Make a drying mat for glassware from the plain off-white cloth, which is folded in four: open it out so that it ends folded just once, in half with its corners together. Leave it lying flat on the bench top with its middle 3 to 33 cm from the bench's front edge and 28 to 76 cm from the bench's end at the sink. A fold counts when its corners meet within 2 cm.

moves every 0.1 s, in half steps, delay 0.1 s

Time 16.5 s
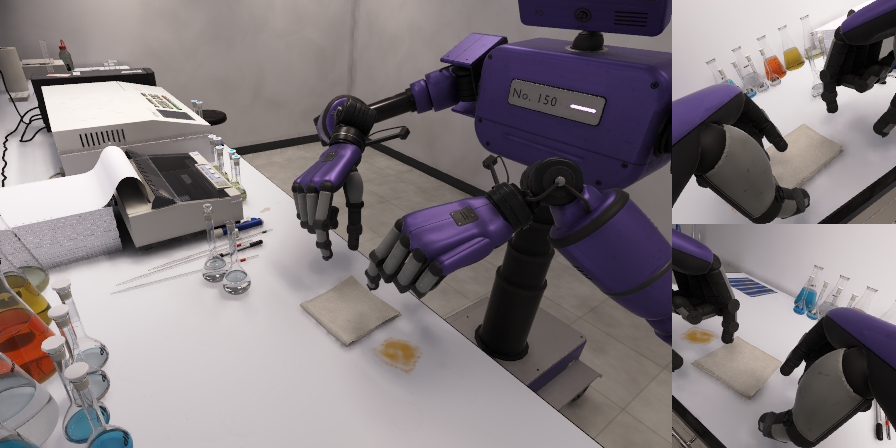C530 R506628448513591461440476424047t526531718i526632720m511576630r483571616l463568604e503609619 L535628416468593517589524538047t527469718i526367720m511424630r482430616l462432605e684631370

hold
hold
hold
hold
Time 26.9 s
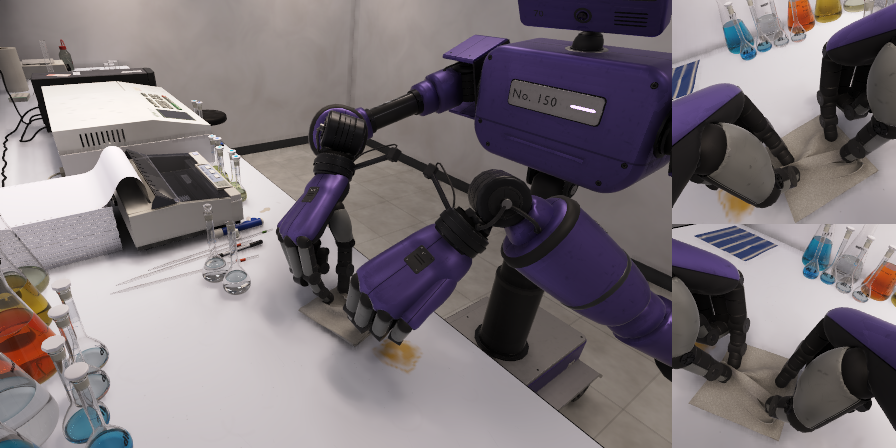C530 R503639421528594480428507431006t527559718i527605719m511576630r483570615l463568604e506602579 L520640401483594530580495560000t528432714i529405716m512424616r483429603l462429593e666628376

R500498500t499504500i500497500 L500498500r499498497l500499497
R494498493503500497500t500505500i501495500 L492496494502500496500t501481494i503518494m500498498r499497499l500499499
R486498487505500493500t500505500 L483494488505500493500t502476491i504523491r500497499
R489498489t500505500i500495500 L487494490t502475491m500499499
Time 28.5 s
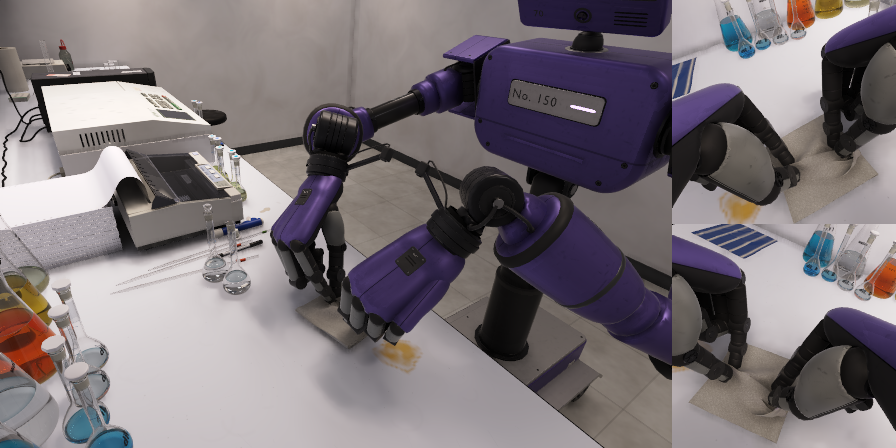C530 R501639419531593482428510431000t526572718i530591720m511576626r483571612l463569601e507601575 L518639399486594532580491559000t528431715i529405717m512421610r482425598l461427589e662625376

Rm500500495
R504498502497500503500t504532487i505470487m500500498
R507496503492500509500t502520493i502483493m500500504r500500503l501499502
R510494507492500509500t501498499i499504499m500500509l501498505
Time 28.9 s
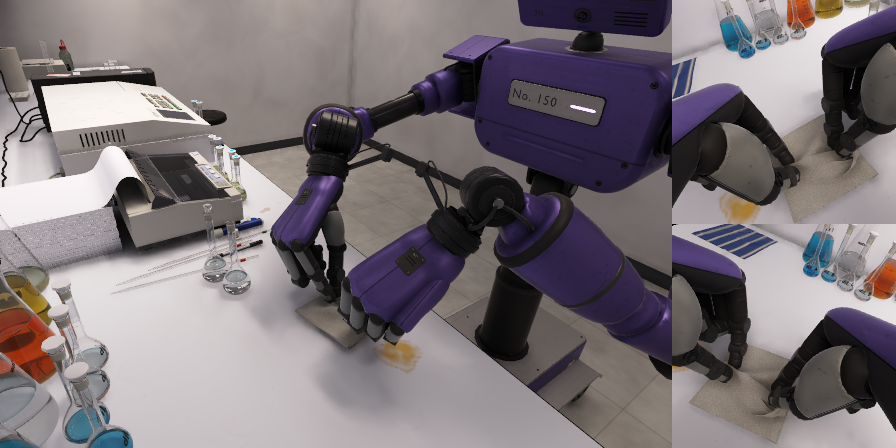C530 R501639419530593481428509431000t526571718i530590720m511576620r483570607l463570597e506601576 L518639399486594532580491559000t528431715i529405717m512421610r482425598l461427589e662625376

R508494506496500505500t501493499i499509500m500500509r500498505l501498505
R505494504499500502500i499509500m500500504r500500504l500499503
R506494502t500492500i499508500m500501502r500500503l500500503 L502496501
R507492505500498500500t500493501i499507500r499501503 L502492501
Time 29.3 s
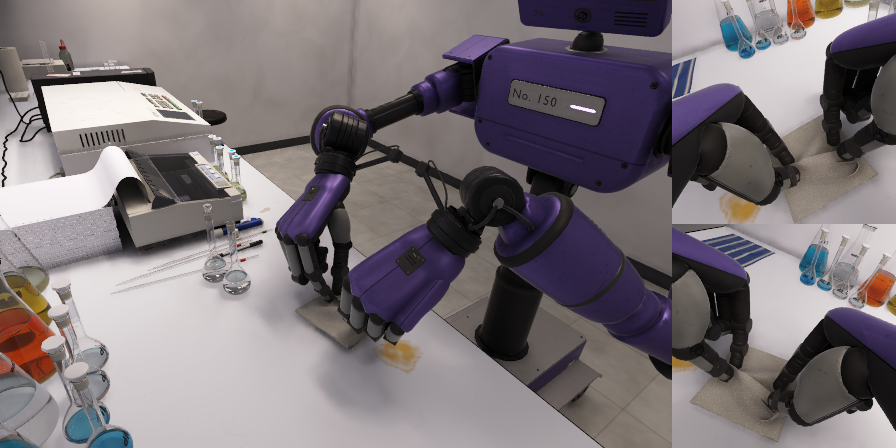C530 R502638420525594477427502431000t527566717i528598720m511576629r483569613l463568602e506603579 L518639399487594532580491559000t528431715i529405717m512421610r482425598l461427589e662625376

R505490504 L502488501
R503492503t500492500i499508500 L501488503
R504492502500500500500t500495500i499505500 L501486503
R504490502t500493500i499507500 L502482501
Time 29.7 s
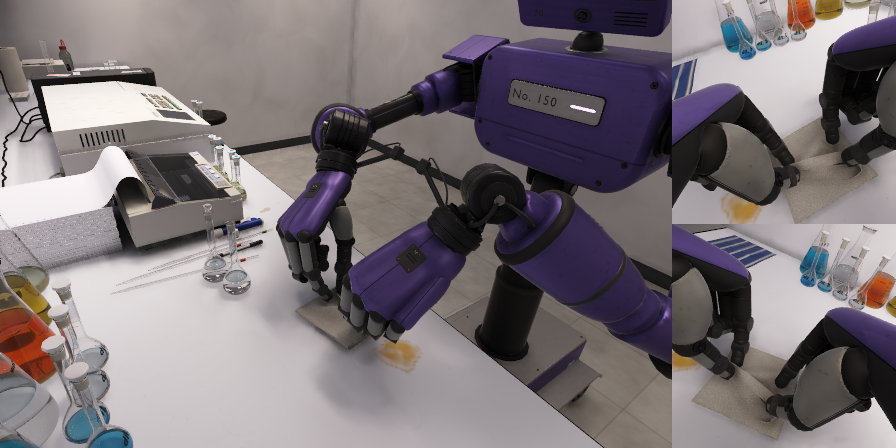C530 R502637420525594477428502431006t526559718i527605719m511577630r482570615l463568604e506603580 L518637399486594532580491559000t528431715i529405717m512421610r482425598l461427589e662625376

R504490502t500496500 L502480501
R504490502t500492500i499508500 L501482503
R502494501t500492500i499509500 L501484503
R500494500 L502486501
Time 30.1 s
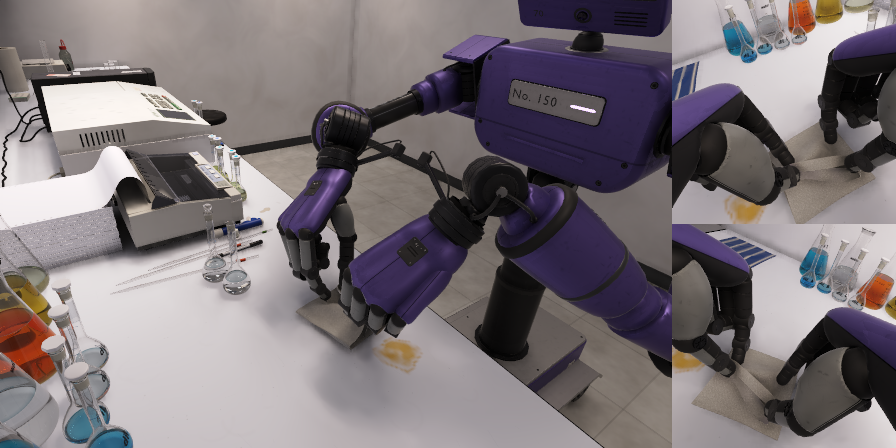C530 R503635420525594477428502431017t526551718i527612719m511577630r482570615l463568604e506602580 L518634399486594532580491559000t528431715i529405717m512421610r482425598l461427589e661623375

R500494500i500504500 L502488501
L502490501
hold
hold
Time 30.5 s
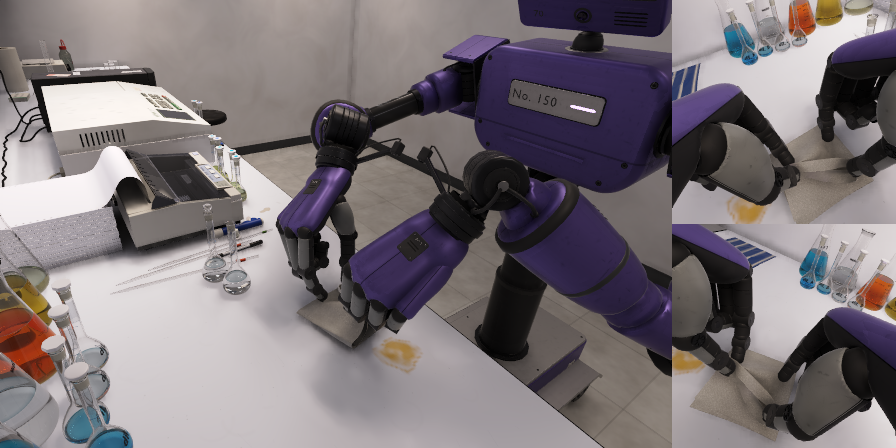C530 R502634420525594477428502431026t526545718i527618719m511577630r482570615l463568604e506601579 L518632399486594532580491559000t528431715i529405717m512421610r482425598l461427589e660622375

R504498502497500501500t500499500
R508498501t500496500i499504500
R514498504 L501496503
R516498503499500502500t501493500i500507500
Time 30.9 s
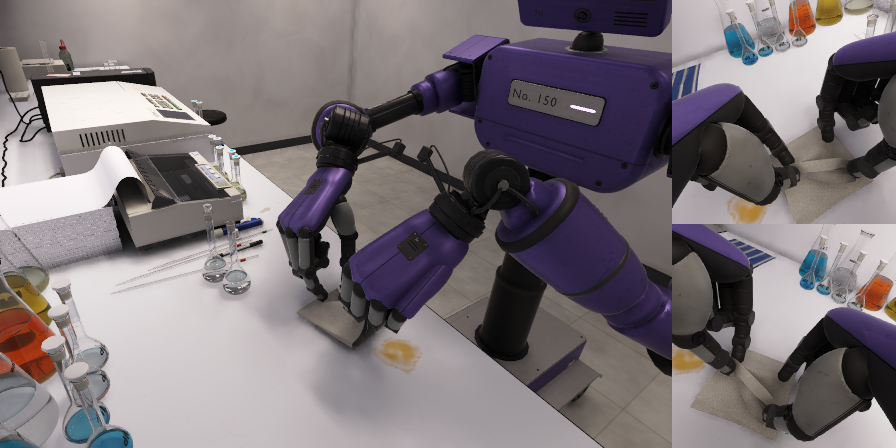C530 R503634420525594476428501431027t526544718i527619719m511577630r482570615l463568604e506602580 L518632399487594532580491559000t528431715i529405717m512421610r482425598l461427589e660622375

R517502501t500495500
R515508500499500502500t500497500
R511512500
R506512502
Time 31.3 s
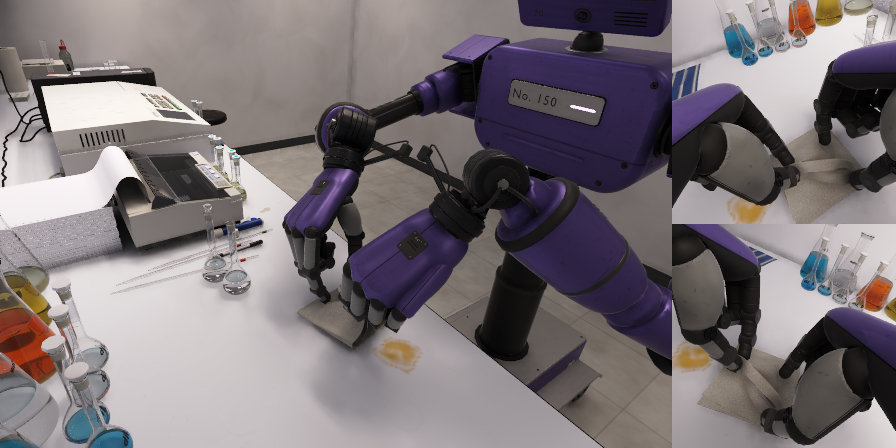C530 R505635420523594475428500431037t526538718i527626719m511577630r482570615l463568604e506604580 L517631399487594532580491559000t528431715i529405717m512421610r482425598l461427589e659622375

R502510501498500499500
R502506501
hold
hold
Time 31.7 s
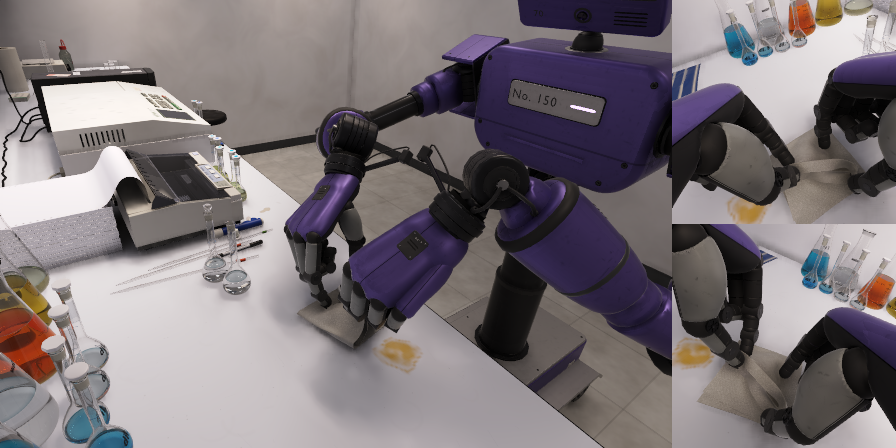C530 R506638420523594474427499431037t526538718i527626719m511577630r482570615l463568604e506606581 L517632399487594532580491559000t528431715i529405717m512421610r482425598l461427589e659622375

Rt500503500i499497500
Rt501510499i501493499m500499498r500501498l500500498
Rt501519497i501484497m500499494r500500495l501500496
Rt501521496i502481496r500500495l501501495
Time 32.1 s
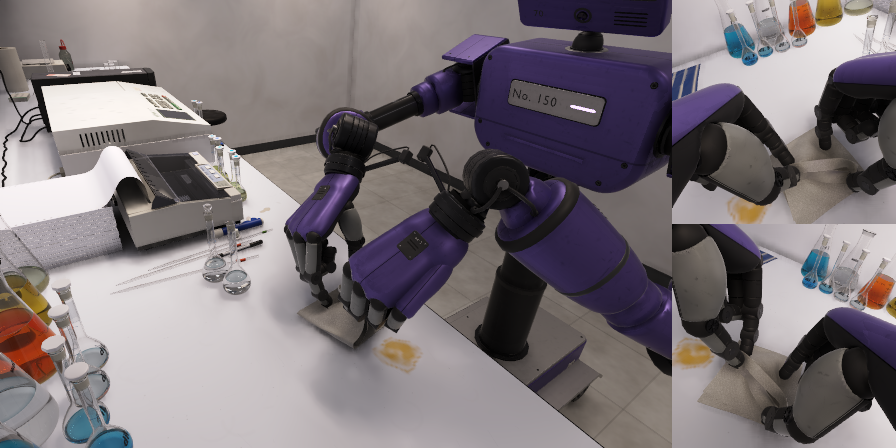C530 R506638420523594474427499431029t527544717i527622719m511576629r482570614l463568603e506606581 L517632399486594532580491559000t528431715i529405717m512421610r482425598l461427589e659622375

R504498502t501514497i501487498m500500494r500500495l502501495
Rt500504499i500496500m500500494r500501495l501501496
Rt500499501i499501501m500500494r500501495l501501496
Rt499496502i499503502m500500495r500501495l500501496
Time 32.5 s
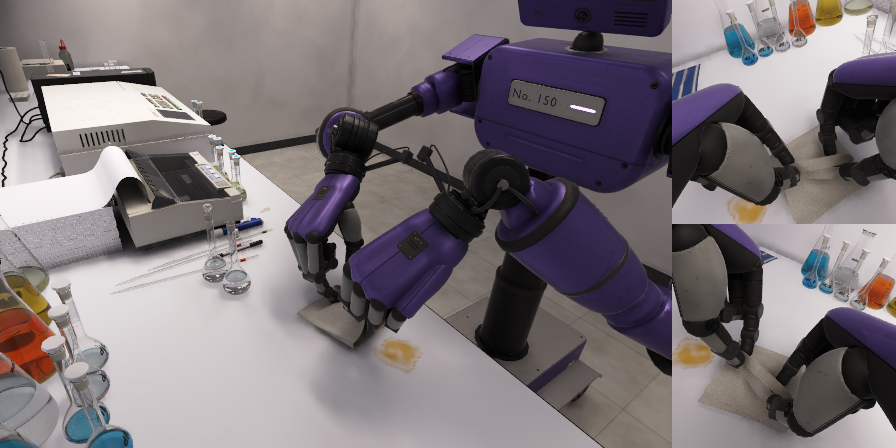C530 R506638420523594474427499431005t527560714i528607716m512576620r483571608l463569597e506606581 L517632399487594532580491559000t528431715i529405717m512421610r482425598l461427589e659622375

Rt500499501i500501501m500500495r500501495l500501496
R502498501499500502500t500502500i500498500m500500495r500501495l500501496
Rt500505499i500495499m500501496l500501497
Rt501510498i501491498m500502497r499502497l500502497
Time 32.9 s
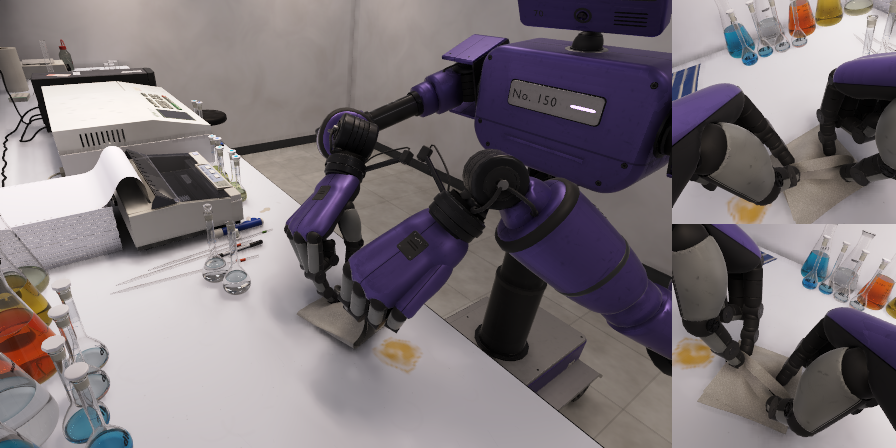C530 R506638420523594474428498431006t527559715i528607717m512576614r483571602l462571592e506606581 L517632399487594532580491559000t528431715i529405717m512421610r482425598l461427589e659622375

Rm499502498r499502498
Rt501514496i502486496r499503499
Rt501515495i502485495r500502499
Rt501517494i502483494m500501499r500502499
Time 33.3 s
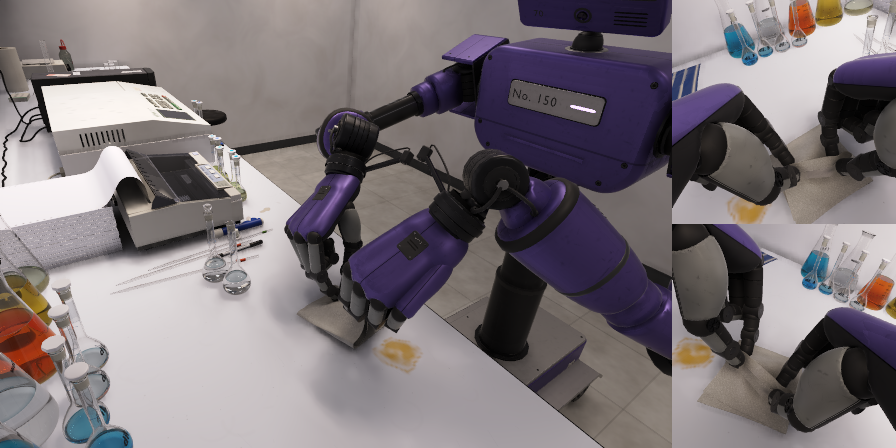C530 R506638420523594474427498431000t528570713i529597715m511578611r482574599l462573590e506606581 L517632399487594532580491559000t528431715i529405717m512421610r482425598l461427589e659622375

Rt501517494i502483494
Rt502518494i503482494r499501499
Rt502519494i504481493l500500499
Rt502520493i504480492
Rt501521493i503478492r500501499
R502496501
Re501496492
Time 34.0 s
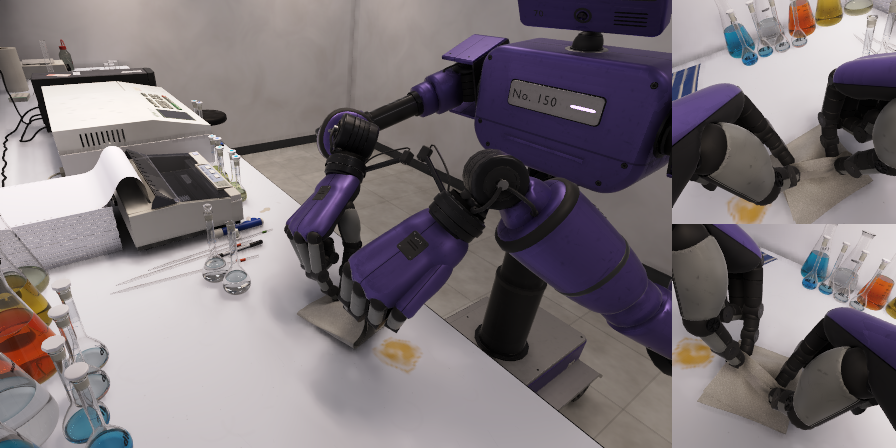C530 R506638420523594474427498431000t528572714i530597716m511579610r482575598l461573589e506606581 L517632399487594532580491559000t528431715i529405717m512421610r482425598l461427589e659622375

Rt502522492i504476491
hold
R503498503499500502500t502523491
Rt502524491i504475490
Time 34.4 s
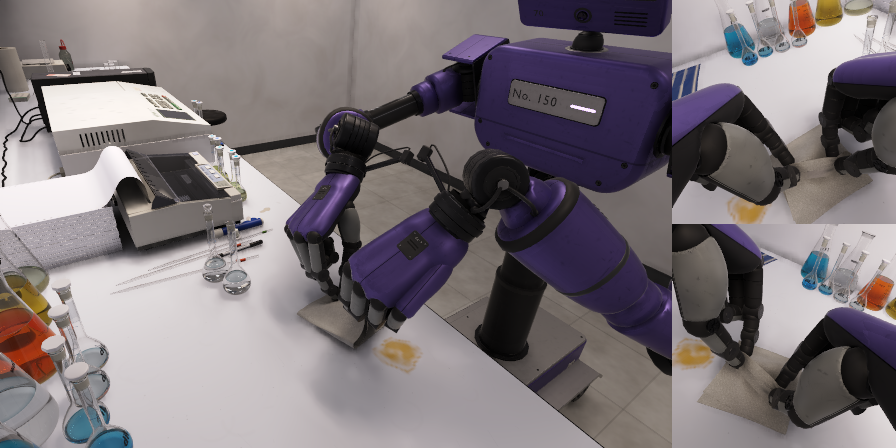C530 R506638420523594474428498431000t528572715i529597717m511579610r482575598l461573589e506605581 L517631399486594532580491559000t528431715i529405717m512421610r482425598l461427589e659622375

R504498502500500500500
hold
hold
hold
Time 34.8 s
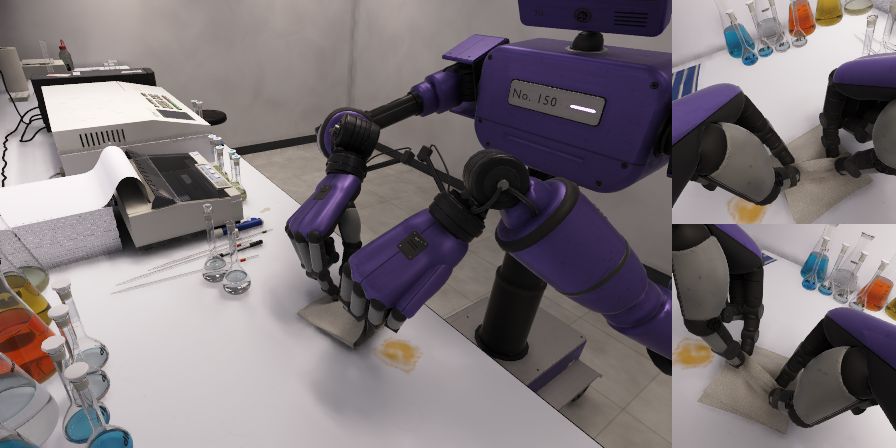C530 R506638420522594474428498431000t528572715i529597717m511579610r482575598l461573589e506605582 L517632399486594532580491559000t528431715i529405717m512421610r482425598l461427589e659622375

R502496501 L503500503497500507500
R500492500 L504504506493498512500
R500490500 L506512507
R500486500 L505516504
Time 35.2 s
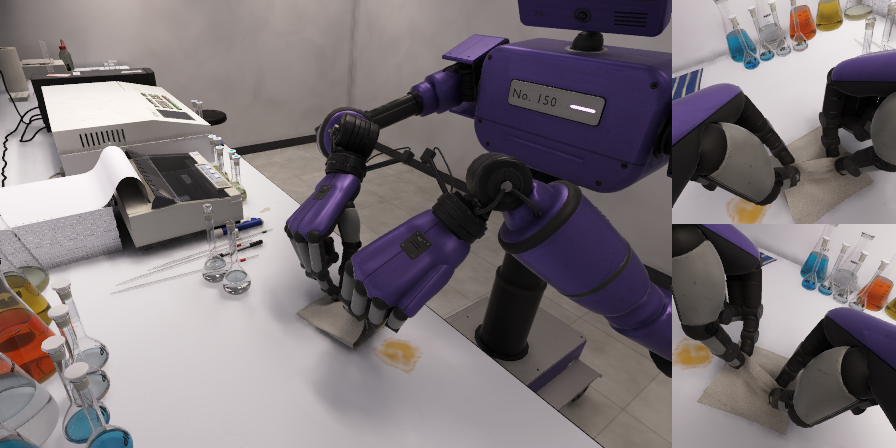C530 R506637420522594474428498431000t528572715i529597717m511579610r482575598l461573589e506605581 L517632400482594529580497560000t528431715i529405717m512421610r482425598l461427589e662624375

R498486499 L504518502
R499486497 L504516502
R501486498 L505510504
R500488500 L505506504
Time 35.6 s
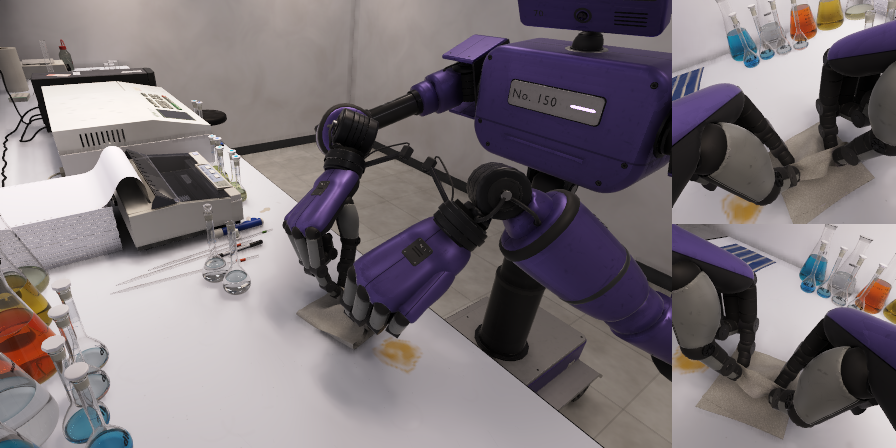C530 R505635420522594474428498431000t528572715i529597717m511579610r482575598l461573589e506603581 L518636400481594529580497560000t528431715i529405717m512421610r482425598l461427589e664627376

R500492500 L505502504498500504500t501482494i503517494m499501503r500501503l501501503
R503494499 Lt499498499i500502499m499504508r500501507l502503509
L503498503497500501500t499509502i499491502m499502515r500504513l501502509
Lt499511502i499489502m500501510r500503508l501503511
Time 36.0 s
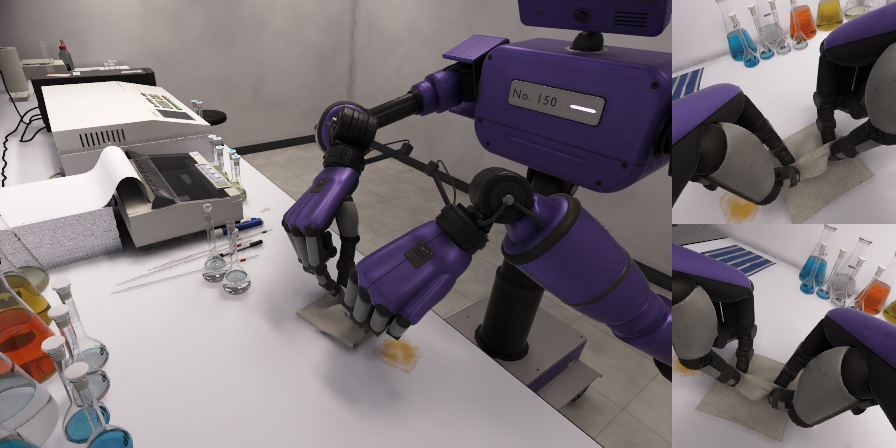C530 R505633419522594474428498431000t528572715i529597717m511579610r482575598l461573589e506602580 L518637401480594528580499560000t527431716i529404717m511423613r482426601l462429592e666628376

R501498503 Lt499512503i498489503m500500506r500501505
Lt500508501i499494501m500500504r500500504l501502505
Lt500504500i499496500m500500504
Lm500500504r500500503l501500501
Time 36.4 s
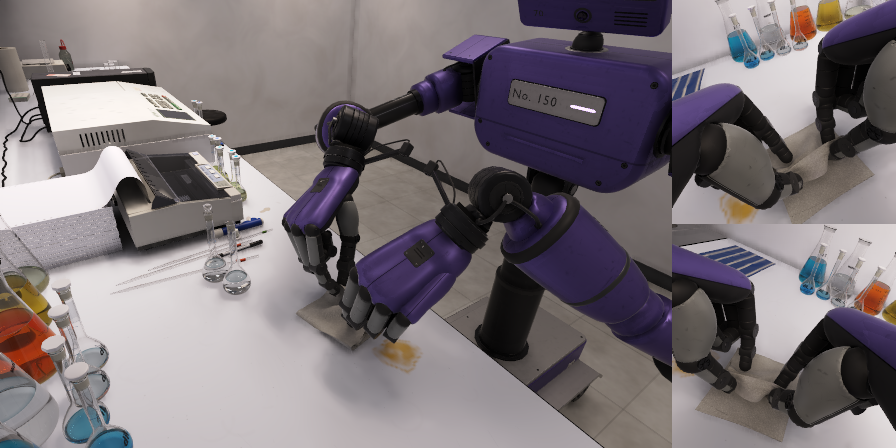C530 R505633419522594474428498431000t528572715i529597717m511579610r482575598l461573589e506602580 L518637401480594527580500560009t526444718i527393720m511425625r482428611l462432603e665628376

Lm500499503r500501503
Lt500504500i499496500
hold
L502498501t500503500
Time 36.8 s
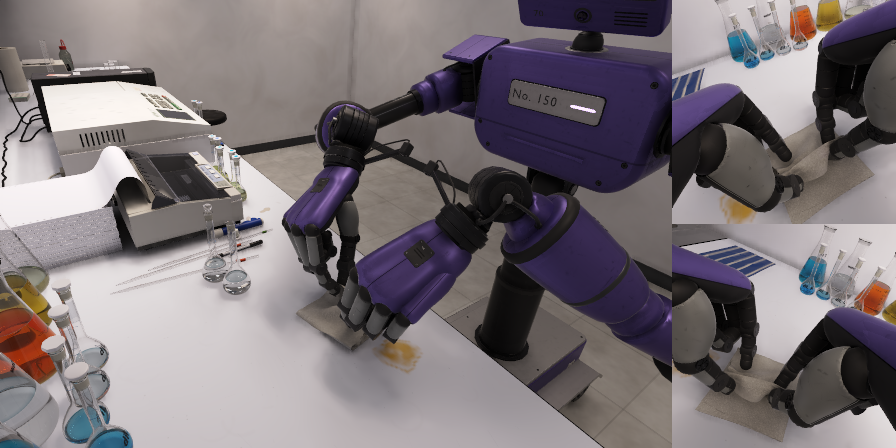C530 R505633419522594474428498431000t528572715i529597717m511579610r482575598l461573589e506602580 L518637401480594527580500560015t526447718i527389719m511423630r483430616l463432604e665628376

hold
Lt500503500i499496500
hold
Lt500503500
Li500498500
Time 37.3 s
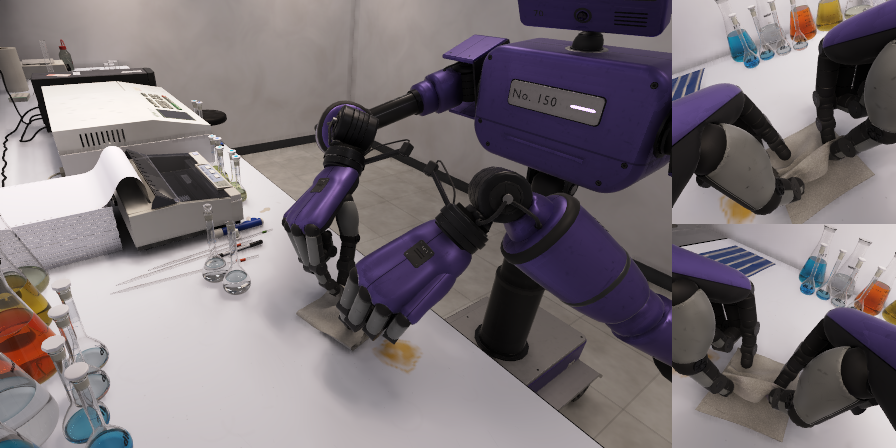C530 R505633419522594474428498431000t528572715i529597717m511579610r482575598l461573589e506602580 L518637401480594528580500560020t526451718i526386719m511423630r483430616l463432604e665628376

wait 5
Lm499501500
Li500499500
hold
Li500499500m499500500
Li500499500
hold
Li500499500m499500499
Li501500500
Lm499500500
Lm498501500
Li500499500
Li501499500m498500500
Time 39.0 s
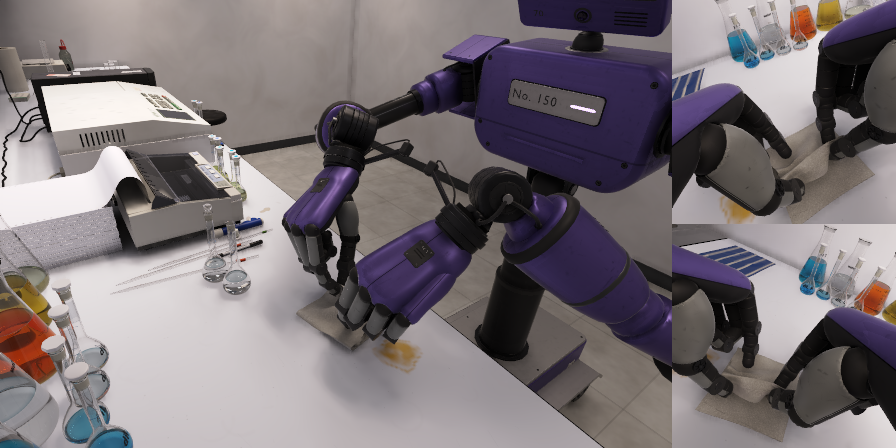C530 R505633419522594474428498431000t528572715i529597717m511579610r482575598l461573589e506602580 L518637401480594528580500560022t526452717i529385719m509424630r483430616l463432604e666628376

Li501499500m498500500
Li502499500
Lm498500499
Li501499500
Lm498500499
R502496501 L504496502499502502500i500499500
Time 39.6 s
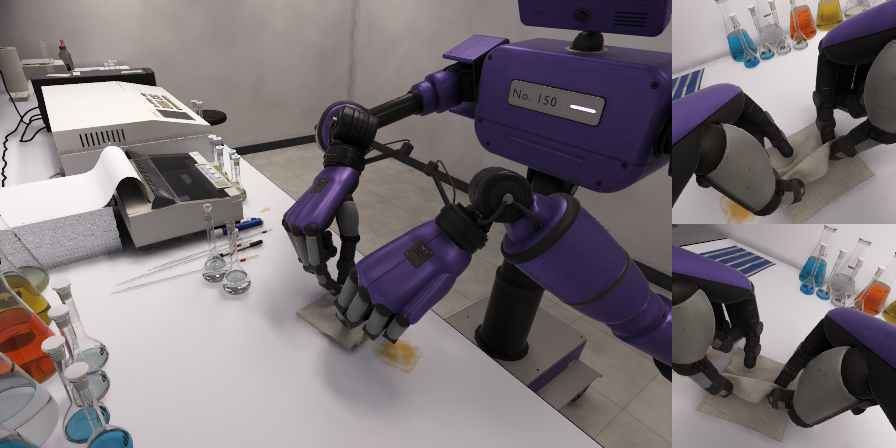C530 R505633419522594474428498431000t528572715i529597717m511579610r482575598l461573589e506602580 L518637401480594528580500560022t526452717i533385719m506423630r483430616l463432604e666628376

R502492501 L505494504498502506500i500499500m498500500
R502488501 L504490506498500506500i501499500
R500484500 L505486509498500504500m498500500
R498482499 L503484508
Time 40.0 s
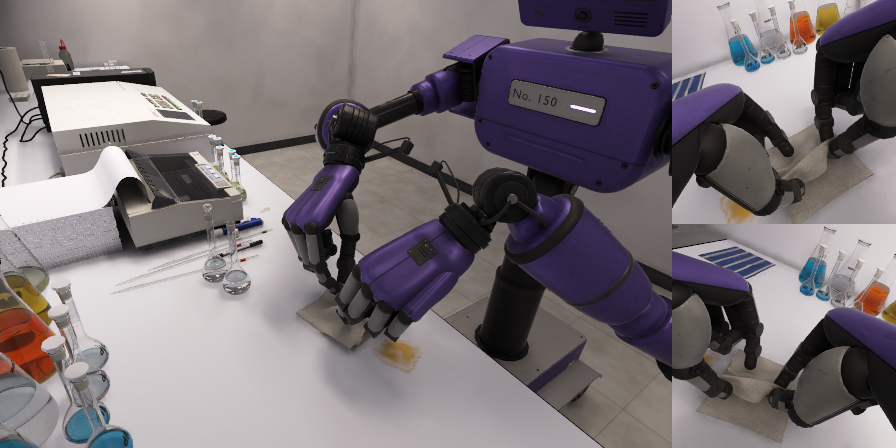C530 R505632419522594474428498431000t528572715i529597717m511579610r482575598l461573589e506602580 L519636401477594526580503559022t526452717i535385719m505423630r483430616l463432604e667629376

R500484500 L504486506i500499500m498500500
R502488501 L504488506i498499500m500501500
R502492501 Li497500500m501500500
Li496500500m502500500
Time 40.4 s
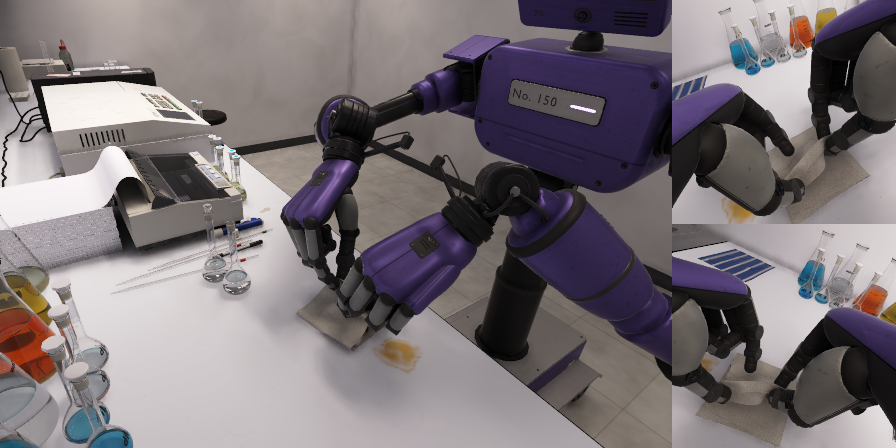C530 R504629419522594474428498431000t528572715i529597717m511579610r482575598l461573589e505600579 L519634402477594526580503559022t526452717i535384719m504424630r483430616l463432604e667628376

L502498501i496500500m502500501
Lm502500501
Li497501500m502499501
hold
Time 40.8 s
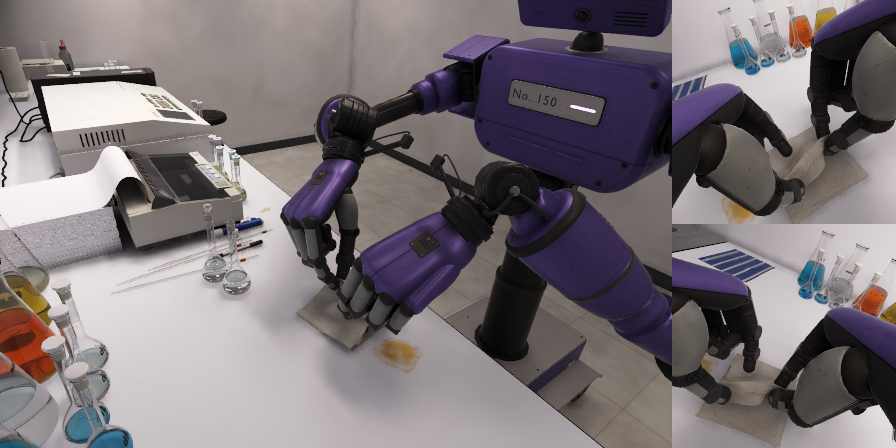C530 R504629419522594474428498431000t528572715i529597717m511579610r482575598l461573589e505600579 L519634402477594526581503559022t526452717i531382719m507425629r483430616l463432604e666628376

L502498501497500503500m501499501
L505502504491498511500
L508504508489498515500t500498500i497503500m502500501
L508502506493500510500
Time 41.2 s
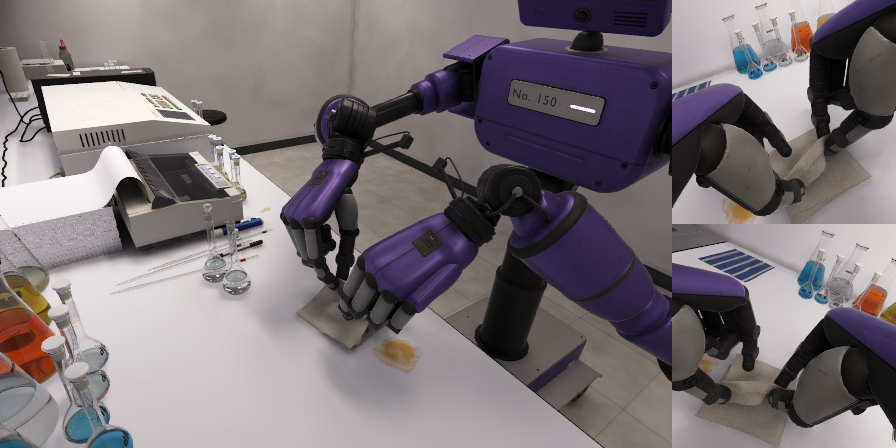C530 R504629419522594474428498431000t528572715i529597717m511579610r482575598l461573589e505600579 L519634402472594522580510559023t526452717i530382720m508424630r483430616l463432604e668630376

Lt500496500i497504500
L503498503500500500500t500496500i498505499m501499500
L503498503500500500500t500496500i499506499
L505498504t500496500i500506500
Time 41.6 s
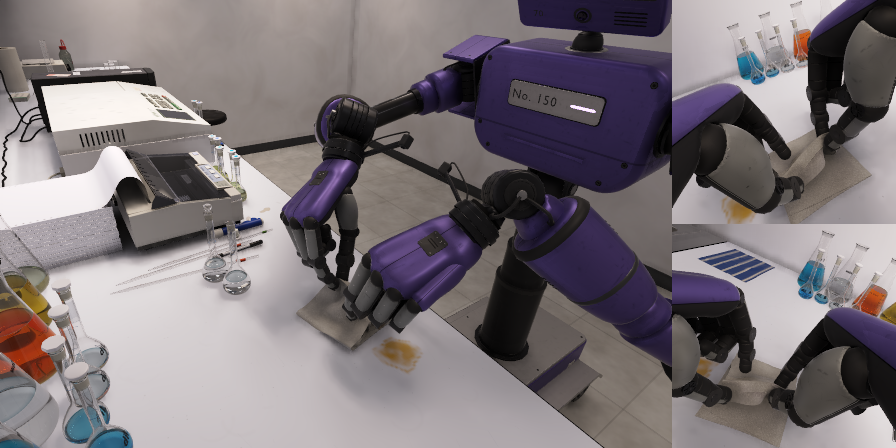C530 R504629419522594474428498431000t528572715i529597717m511579610r482575598l461573589e505600579 L520634403469593520579514559016t526448717i527387719m511424630r483430616l463432604e671632376

L503498503499500502500t500497500
L503498503t500497500i500504500
Lt500497500i500506500
L505498504t500496500
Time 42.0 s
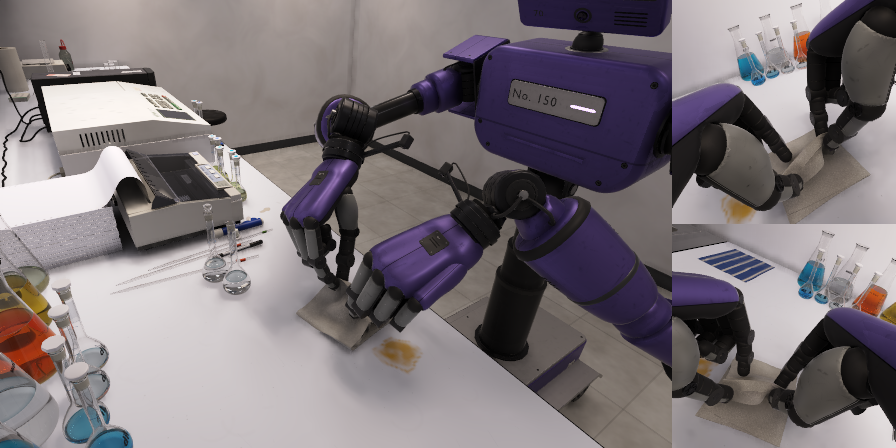C530 R504629419522594474428498431000t528572715i529597717m511579610r482575598l461573589e505600579 L520634403468593519579515559010t526444717i527392720m511424630r483430616l463432604e672633376

L505498504497502501500t500496500i501505500e496496498
Lt500496500i501504500
L504496502499500502500t500496500i501505500
L503496503499500502500t500496500i500504500
